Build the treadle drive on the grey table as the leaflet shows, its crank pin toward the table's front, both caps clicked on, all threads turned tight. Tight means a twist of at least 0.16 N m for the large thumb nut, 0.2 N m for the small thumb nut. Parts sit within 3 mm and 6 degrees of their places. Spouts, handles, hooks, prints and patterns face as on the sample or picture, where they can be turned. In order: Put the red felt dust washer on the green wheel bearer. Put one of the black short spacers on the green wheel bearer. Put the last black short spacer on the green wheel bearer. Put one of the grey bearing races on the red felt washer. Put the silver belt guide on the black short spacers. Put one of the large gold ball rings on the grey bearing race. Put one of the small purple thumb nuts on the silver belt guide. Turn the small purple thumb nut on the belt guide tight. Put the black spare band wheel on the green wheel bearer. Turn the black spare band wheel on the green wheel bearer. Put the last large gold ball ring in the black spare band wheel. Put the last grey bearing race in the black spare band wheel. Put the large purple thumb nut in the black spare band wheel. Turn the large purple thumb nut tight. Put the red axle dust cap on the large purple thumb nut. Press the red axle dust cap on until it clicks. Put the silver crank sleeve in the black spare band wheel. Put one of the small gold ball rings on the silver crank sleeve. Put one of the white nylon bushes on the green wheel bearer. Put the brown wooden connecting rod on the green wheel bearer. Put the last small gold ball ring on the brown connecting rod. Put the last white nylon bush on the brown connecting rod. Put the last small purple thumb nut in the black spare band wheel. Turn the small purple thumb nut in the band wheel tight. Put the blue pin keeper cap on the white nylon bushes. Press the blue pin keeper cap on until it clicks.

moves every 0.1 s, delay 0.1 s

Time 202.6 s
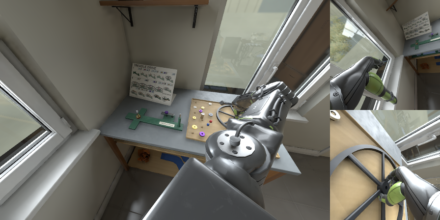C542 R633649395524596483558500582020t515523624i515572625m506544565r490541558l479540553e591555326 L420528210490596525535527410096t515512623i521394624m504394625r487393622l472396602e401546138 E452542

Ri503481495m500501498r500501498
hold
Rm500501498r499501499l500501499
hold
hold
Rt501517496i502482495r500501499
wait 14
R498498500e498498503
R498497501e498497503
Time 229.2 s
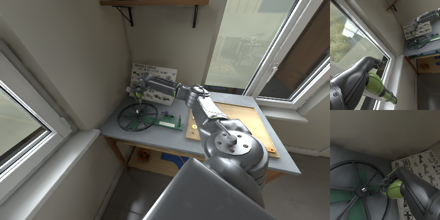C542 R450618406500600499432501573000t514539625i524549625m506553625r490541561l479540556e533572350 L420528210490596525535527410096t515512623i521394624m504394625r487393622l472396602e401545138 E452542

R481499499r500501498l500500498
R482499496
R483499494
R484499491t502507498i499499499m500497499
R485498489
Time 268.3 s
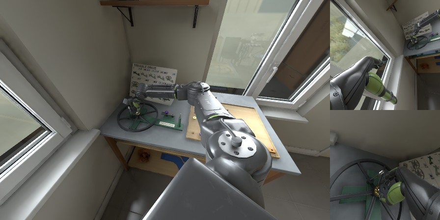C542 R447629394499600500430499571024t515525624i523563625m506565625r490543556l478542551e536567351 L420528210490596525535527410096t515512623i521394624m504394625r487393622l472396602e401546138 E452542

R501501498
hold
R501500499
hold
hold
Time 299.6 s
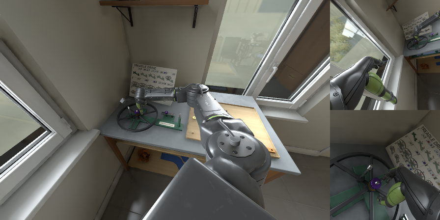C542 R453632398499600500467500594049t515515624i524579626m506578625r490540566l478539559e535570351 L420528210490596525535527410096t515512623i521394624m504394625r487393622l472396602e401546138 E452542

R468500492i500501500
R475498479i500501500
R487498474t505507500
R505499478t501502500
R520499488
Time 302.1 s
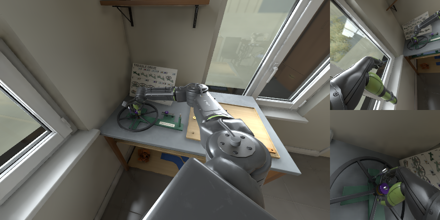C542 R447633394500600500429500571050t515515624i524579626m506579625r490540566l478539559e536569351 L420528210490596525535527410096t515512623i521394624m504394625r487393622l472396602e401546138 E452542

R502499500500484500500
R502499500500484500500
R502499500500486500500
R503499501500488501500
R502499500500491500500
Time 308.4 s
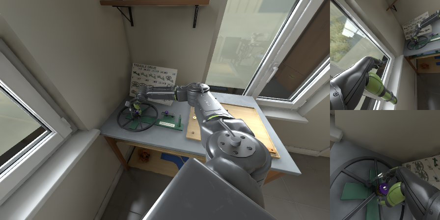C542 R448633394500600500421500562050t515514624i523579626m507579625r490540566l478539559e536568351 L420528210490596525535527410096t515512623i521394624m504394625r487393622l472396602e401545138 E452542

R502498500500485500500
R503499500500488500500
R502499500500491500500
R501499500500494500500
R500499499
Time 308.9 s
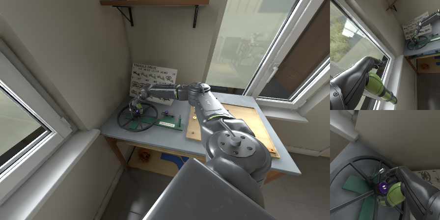C542 R448632394500600500410500544050t515514624i523579626m507579625r490540566l478539559e537568351 L420528210490596525535527410096t515512623i521394624m504394625r487393622l472396602e401546138 E452542

R501499499500499500500
hold
R501499500
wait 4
Rt500505500i500495500m500495500
hold
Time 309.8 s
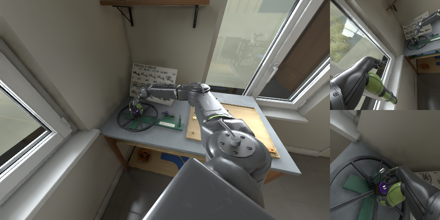C542 R448632394500600500410500543050t515514624i523579626m507579625r490540566l478539559e537569351 L420528210490596525535527410096t515512623i521394624m504394625r487393622l472396602e401546138 E452542

Ri500495500m500495500
Rt499504500i500494500m500495500
Rt499504500i500494500m500495500
Rt500504500i500494500m500495500
Rt500505500i500494500m500495500
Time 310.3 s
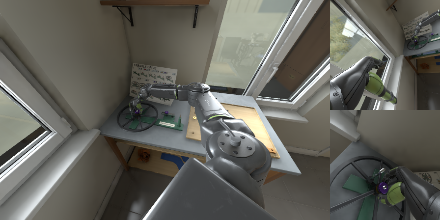C542 R448632394500600500410500543036t515520625i523571626m507572625r490540566l478539559e537569351 L420528210490596525535527410096t515512623i521394624m504394625r487393622l472396602e401546138 E452542

Rt500505500i500499500m500499500
Rt500501500i500498500
Rt501514497i499492498m499493498r500500498l501500499
Rt502527491i498484495m499486495r500500497l501500497
Rt504536486i498479493m499482493
Rr500500497
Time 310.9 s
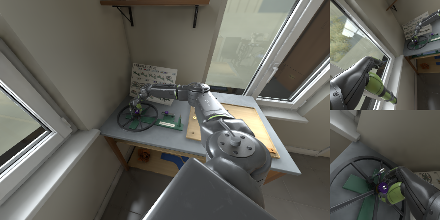C542 R448633394500600500410500543028t515525624i524568626m506568625r490540564l479539557e537569351 L420528210490596525535527410096t515512623i521394624m504394625r487393622l472396602e401546138 E452542

Rt504535486i497479493m500482493r500500497l500500498
Rl500500498
Rt502532488i496481494m500483493r500500497l501501498
Rt502533487i497480494r500500497l501501498
Rt502535486i497479493m499482493l500501498
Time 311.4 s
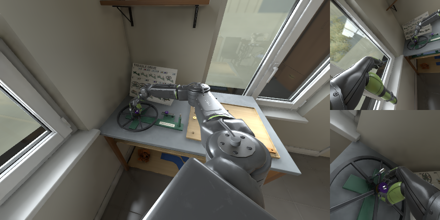C542 R448632394500600500410500543028t516525624i524568626m507568625r490540560l479540554e537569351 L420528210490596525535527410096t515512623i521394624m504394625r487393622l472396602e401546138 E452542

Rr500501497l500500498
Rl500501498
hold
hold
R501499500500506500500t500527491i499483495m499486495r499501499l499501499
R502499500500512500500t500525491i499484495m499487495
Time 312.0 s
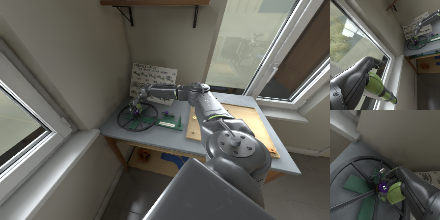C542 R448632394500600500410500543028t516526624i523568626m507568625r491541557l479541551e537569351 L420528210490596525535527410096t515512623i521394624m504394625r487393622l472396602e401546138 E452542

R502499500500515500500
R502499501500514500500t503527491m499485494r500502499
R502498501500509500500t505530489i497483495m499483493l501500500
Rt507534487i496483494m499481492
Rt509536486i496482494
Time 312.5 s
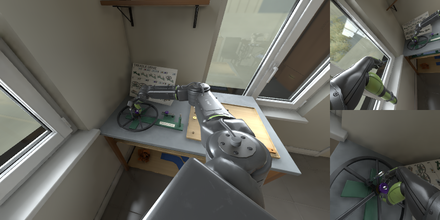C542 R448633394500600500421500562027t511525624i525566625m506569625r490543556l478542551e537568351 L420528210490596525535527410096t515512623i521394624m504394625r487393622l472396602e402546138 E452542

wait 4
Rt510536486m499480492
hold
hold
R504499502500508500500t510536485
R504499502500515500500
R504499502500512500500
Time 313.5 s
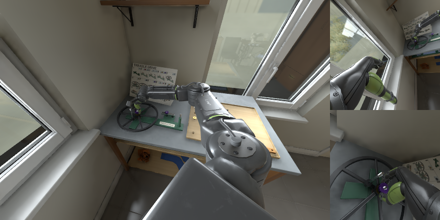C542 R448633394500600500428500570027t512526624i524566625m507569626r490543556l478542551e537568351 L420528210490596525535527410096t515512623i521394624m504394625r487393622l472396602e402546138 E452542

Re498496501
Rt511535485m498479491
hold
hold
hold
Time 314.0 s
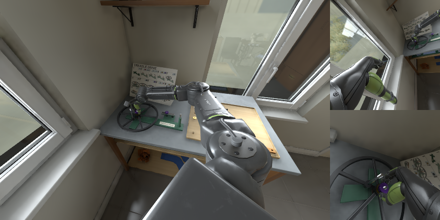C542 R448633394500600500431500572027t515526624i524566626m507569626r490543556l478542551e536567351 L420528210490596525535527410096t515512623i521394624m504394625r487393622l472396602e402546138 E452542

hold
hold
R504499502500509500500
R504499502500516500500
R504499502500512500500
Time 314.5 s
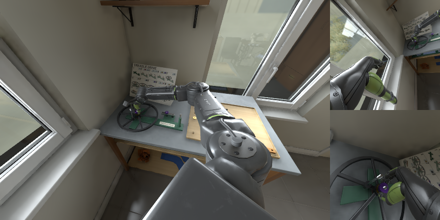C542 R448633394499600500436500577027t516526624i524566626m507569626r490543556l478542551e536567351 L420528210490596525535527410096t515512623i521394624m504394625r487393622l472396602e402546138 E452542

hold
hold
R505499503500502499500
hold
hold
R504499502t505519495i498491497m499489496
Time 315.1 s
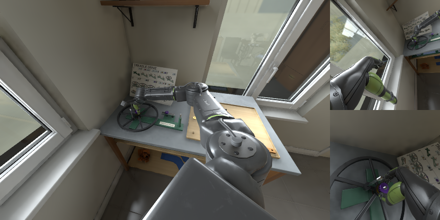C542 R448633394500600500441500581027t514526624i524566625m508570626r490543556l478542551e535568351 L420528210490596525535527410096t515512623i521394624m504394625r487393622l472396602e402546138 E452542

R503499502t501500500i500499500m500499500
R502500502500501500500t500498500i500502500m500502500
R501500501500500500500t500496500i500504500m500504500
R500501500t500492500i500510500m500509500r500499502l500499501
Rt500493500i499510500m499507500r500496504l501497503
Rt501496500i499506500m499502500r500499505l500498504
Rt501500500i499501500r500499503l501498506
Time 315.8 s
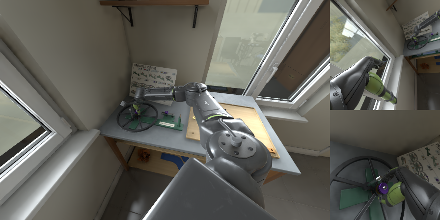C542 R447633394500600500441500581046t514517624i524576626m507578626r490541558l478540552e534568351 L420528210490596525535527410096t515512623i521394624m504394625r487393622l472396602e401546138 E452542

Rm499498499r500500506
Rt500501500l501500504
R500498499t500501500i500499500r500499504l500500502
Rr500500502l500500502
R500499499
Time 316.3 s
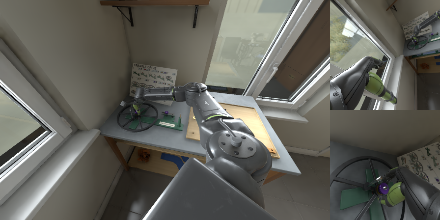C542 R447633394500600500441500581043t515518624i524576626m506576625r490540565l479539559e534568351 L420528210490596525535527410096t515512623i521394624m504394625r487393622l472396602e401546138 E452542

hold
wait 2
R501490499t500505500i500494499m500496500
R501481499
R502477500i500494500m500496500
R506479499t500504500i500496500m500496500
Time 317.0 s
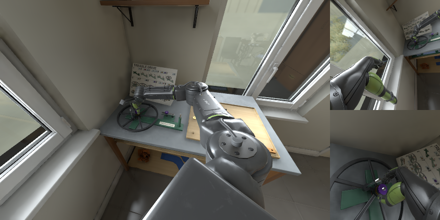C542 R447629394500600500441500581036t515521624i524571625m506573625r490541566l479539560e535567351 L420528210490596525535527410096t515512623i521394624m504394625r487393622l472396602e402546138 E452542

R516486498t500504500m500496500
R527494498500501500500t500501500i501500500m500499500
R538498497500502500500t500508498i500496499m500497499r500500499l500500499
R547499497500502500500t500502500i500499500m500498500r500499500l501500500
R552499496500502500500t500508498i499497499m500496499r500500499l500500499
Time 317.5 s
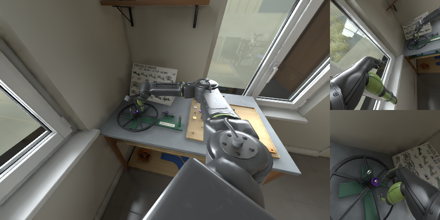C542 R458624393500600500442500582028t515526624i524567625m506569625r490540566l479539559e546564351 L420528210490596525535527410096t515512623i521394624m504394625r487393622l472396602e402546138 E452542

R552499495499502500500t501514496i499494498m500493498r500500497l500500498
R552498496499502500500t500501500i500499500m500499500r500500501l500500501
R553499496t500493502i500503501m500502501
R553499496500502500500t499489503m500504502r500500502
R552499496
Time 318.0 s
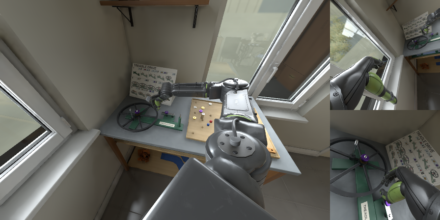C542 R487623391500600500445500584017t515533623i523564624m506565624r490540566l479539559e571559343 L420528210490596525535527410096t515512623i521394624m504394625r487393622l472396602e401546138 E452542

R552499496500502500500
R552499496500502499500
R552498496499502499500e531488473
R553499496499502500500e528489470
R551499496500502500500e525488470
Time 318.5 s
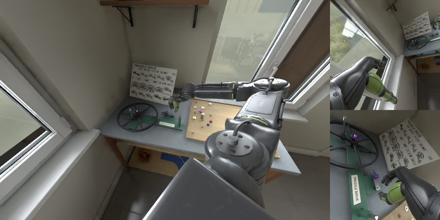C542 R519623389500600500449500586026t515526624i523567625m506567625r490540566l479539560e593551325 L420528210490596525535527410096t515512623i521394624m504394625r487393622l472396602e401546138 E452542

R552499495500502499500e522487470
R552499496500502500500e519488471
R553500496500502500500
R551499497500502499500
R551499496500503499500
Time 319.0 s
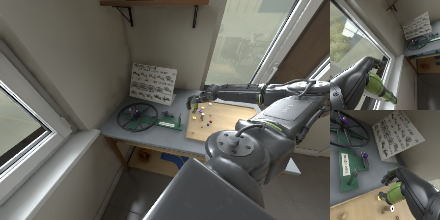C542 R548624387500600500452499588026t515526624i523567625m506567625r490540566l479539560e602544310 L420528210490596525535527410096t515512623i521394624m504394625r487393622l472396602e401546138 E452542

R551499496500503500500e511499476
R552501496500503499500e510505478
R547508496500502499500e508511483
R541517497
R529526498
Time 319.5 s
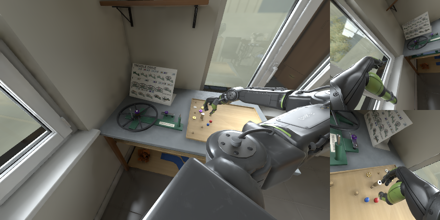C542 R575626386500600501457499590026t515526624i523567625m506567625r490540566l479539560e607547299 L420528210490596525535527410096t515512623i521394624m504394625r487393622l472396602e401546138 E452542

R517531499499500499500
R508527500
R502519500
R499509499
R499502499
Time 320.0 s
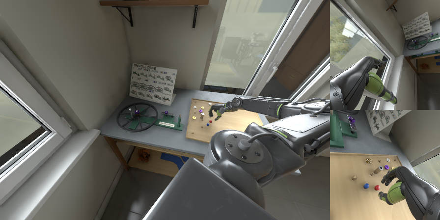C542 R583640385500600500457500590026t515526624i523567625m506567625r490540566l479539560e607554300 L420528210490596525535527410096t515512623i521394624m504394625r487393622l472396602e401546138 E452542

hold
hold
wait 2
R498499501
R497499502
hold
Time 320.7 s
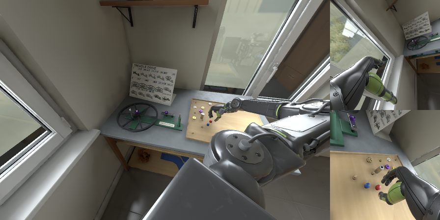C542 R582640386500600500457500590026t515526624i523567625m506567625r490540566l479539560e607554301 L420528210490596525535527410096t515512623i521394624m504394625r487393622l472396602e401546138 E452542

hold
hold
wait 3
R497506500
R495512501
R495515501
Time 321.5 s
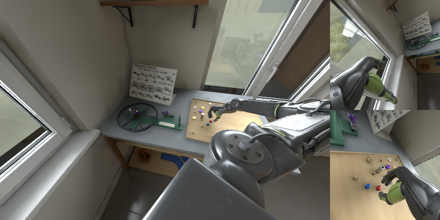C542 R582642386500600500457500590026t515526624i523567625m506567625r490540566l479539560e606554302 L420528210490596525535527410096t515512623i521394624m504394625r487393622l472396602e401546138 E452542

R498515501
R499512500
R499508500
R499503500
R499502499500500500500t500501500
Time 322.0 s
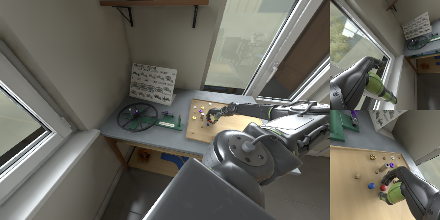C542 R581648386500600500457500590026t515526624i523567625m506567625r490540566l479539560e605558304 L420528210490596525535527410096t515512623i521394624m504394625r487393622l472396602e401546138 E452542

hold
R500502500i501501501
hold
Rt501505500i500496500m500495500
R500501500i500495500
R501500500t500506500i500495500m500495500
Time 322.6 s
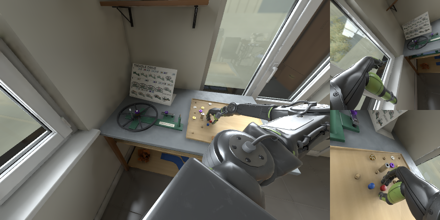C542 R581648387500600500457500590023t515527625i524566625m506565625r490540566l479539560e605558304 L420528210490596525535527410096t515512623i521394624m504394625r487393622l472396602e401546139 E452542

Rt500506500i500495500m500495500
Rt500505500i500495500m500495500
Rt500506500i500494500m500495500
Rt500501500i500494500m500500499
Rt500505498i500498499m500498498
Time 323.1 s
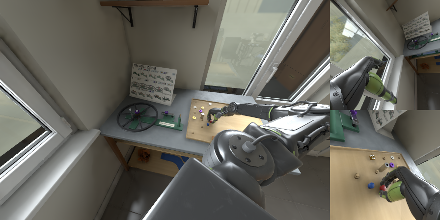C542 R581648387500600500457500590013t515531625i524558626m506560626r490540566l479539560e605558304 L420528210490596525535527410096t515512623i521394624m504394625r487393622l472396602e401546139 E452542

Rt500511496i499497498m500495497r500500498l500500498
Rt501517494i498495497m500492497r500500497l501500497
Rt501517495i498493497
Rt501515495r500500497l501501497
Rt501515496m499492497r500500497
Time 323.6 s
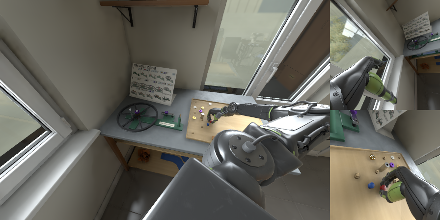C542 R581648386500600500457500590011t515533624i524558625m507560625r490540563l479539557e605558304 L420528210490596525535527410096t515512623i521394624m504394625r487393622l472396602e401546138 E452542

R499500500m499491497l500500498
Rr500500497l500500498
R499499500
R499496500m500491496r500501497l500501498
R499491500t501512496i499494498m500492496l500501498
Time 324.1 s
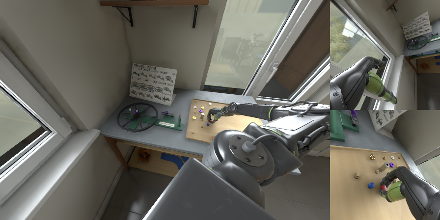C542 R581648386500600500457500590010t515533625i524558625m506559626r490540559l479540554e605558304 L420528210490596525535527410096t515512623i521394624m504394625r487393622l472396602e401546138 E452542

R499480500t501510497i499496499m500493497r500501498l500501498
R498470500l500501498
R495463501r499501499
R489460501r499501499l500501499
R476468502500498500500
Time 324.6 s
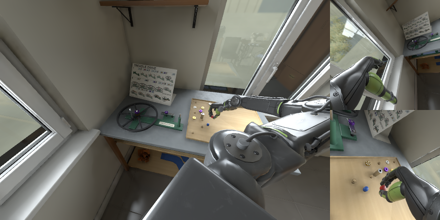C542 R579632386500600500457500590011t516533625i524558625m506559626r490542557l478541551e607549300 L420528210490596525535527410096t515512623i521394624m504394625r487393622l472396602e401546138 E452542

R464479504500497500500t500512496i499494498r500501499
R453489505500496501500t501513496m500493497
R448495505500496501500r500501499
R446497506500496500500t501514496m500492497
R445497505500496500500e488505524
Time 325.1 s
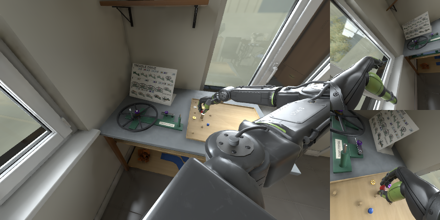C542 R555625388500600500450500587011t516533624i524558625m506559626r490543556l478542551e602543310 L420528210490596525535527410096t515512623i521394624m504394625r487393622l472396602e401546138 E452542

R445497504500496500500
R445497505500496501500
R445498505500496501500
R445498505500496500500
R446497505500496500500
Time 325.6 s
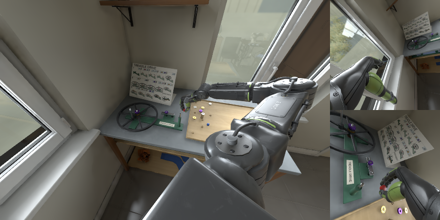C542 R528624390500600500444500583011t516533625i524558625m507560626r490543556l478542551e596548321 L420528210490596525535527410096t515512623i521394624m504394625r487393622l472396602e400545139 E452542

R446497505500496500500
R446497504501496500500
R447497504501496500500
R446497505500496500500
R447497505500496500500e463510525
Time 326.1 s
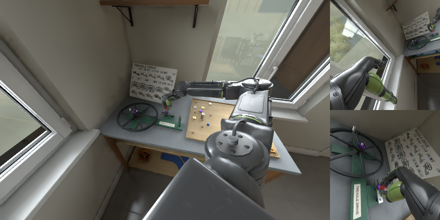C542 R496623393500600500438500578011t516533625i524558625m507560626r490543556l478542551e577557339 L420528210490596525535527410096t515512623i521394624m504394625r487393622l472396602e401545139 E452542

R447497504500496500500
R446497504501496500500
R447498504500496500500m499491496
R447497504500496500500
R452497503500496500500
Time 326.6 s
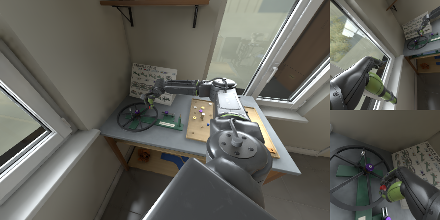C542 R466622395500600500432500573010t516533625i524558625m506559626r490543556l478542551e554562349 L420528210490596525535527410096t515512623i521394624m504394625r487393622l472396602e401546138 E452542

R458497503501497500500
R469497503501498501500
R479497501
R490498500
hold
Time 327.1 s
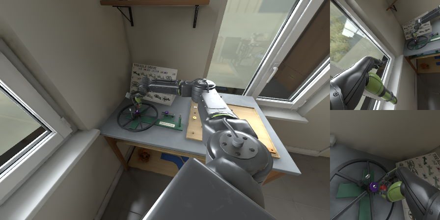C542 R451621396500600500429500570010t516533625i524558625m506559626r490543556l478542551e540564351 L420528210490596525535527410096t515512623i521394624m504394625r487393622l472396602e402546138 E452542

R501499500500499500500
hold
hold
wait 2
R502499499
R503499498
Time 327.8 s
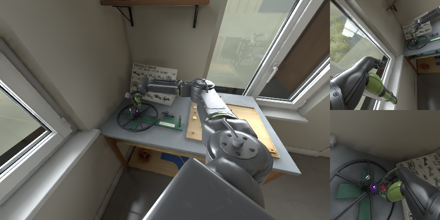C542 R451621396500600500428500570010t516533625i524558625m506559626r490543556l478542551e540564351 L420528210490596525535527410096t515512623i521394624m504394625r487393622l472396602e401546138 E452542

hold
hold
hold
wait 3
R497502497502500501500
R494505494504500501500
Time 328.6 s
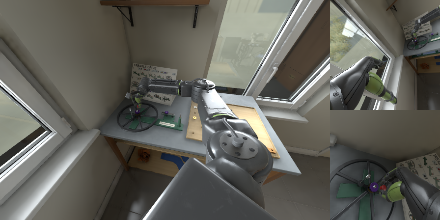C542 R451621396500600501429499570010t516533625i524558625m506559626r490543556l478542551e540565351 L420528210490596525535527410096t515512623i521394624m504394625r487393622l472396602e401546138 E452542

R493506492504500501500
R494506493504500502500
R496507496e498501500
R499507499
R500504501
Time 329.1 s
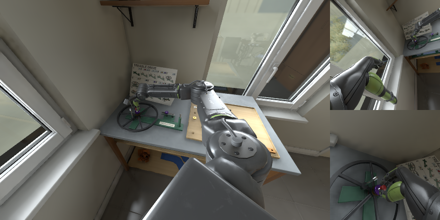C542 R448625393498600506429494570010t516533625i524558625m506559626r490543556l478542551e540566351 L420528210490596525535527410096t515512623i521394624m504394625r487393622l472396602e401546138 E452542

R500502501
R500500501
R502500501
hold
R502499500
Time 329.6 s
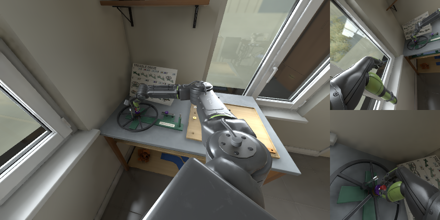C542 R448627394498600506429494570010t516533625i524558625m506559626r490543556l478542551e539567351 L420528210490596525535527410096t515512623i521394624m504394625r487393622l472396602e402546138 E452542

R502499499t500513496m500491495
R501500498
R500500498
R499500499
R498500500
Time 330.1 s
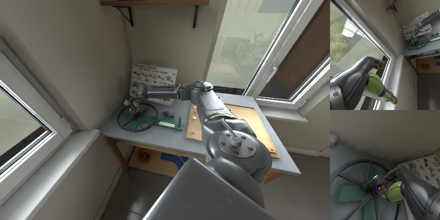C542 R448627394498600506429494570010t516533625i524557625m506559625r490543556l478542551e539567351 L420528210490596525535527410096t515512623i521394624m504394625r487393622l472396602e402546138 E452542

R499500501
hold
R501499501
R502499501t500515495
R502500500
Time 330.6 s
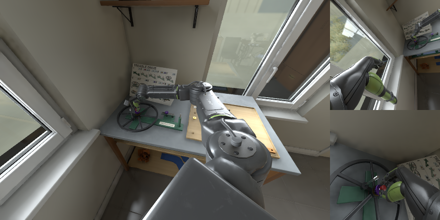C542 R448627394498600506429494570010t516533625i524557625m506559625r490543556l478542551e538567351 L420528210490596525535527410096t515512623i521394624m504394625r487393622l472396602e402546138 E452542

R501502499
R501503499
hold
hold
R501499499
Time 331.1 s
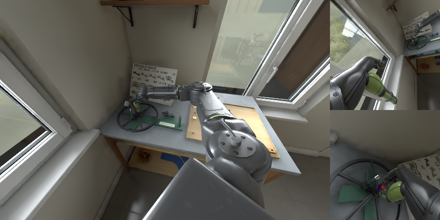C542 R448629394498600506429494570010t515533624i524557625m506559625r490543556l478542551e539567351 L420528210490596525535527410096t515512623i521394624m504394625r487393622l472396602e402546138 E452542

hold
Rt500511497i499496499m500494498
Rt500504499i500498499m500498499
Rt500499500i500501500m500501500
Rt500497500i500503500m500503500
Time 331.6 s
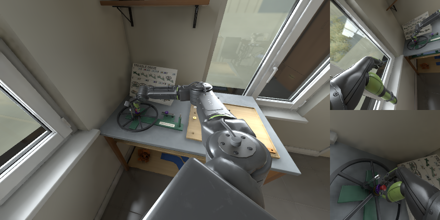C542 R448629394498600506429494570012t515532625i524558625m506560625r490543556l478542551e539568351 L420528210490596525535527410096t515512623i521394624m504394625r487393622l472396602e402546138 E452542

Rt500495500i500505500m500505500
Rt500494500i500508500m500506500r500499504l500498504
Rt500497500r500499503l500499503
Rm500502500r500498507l501498506
Ri500501500r500499504l500500503
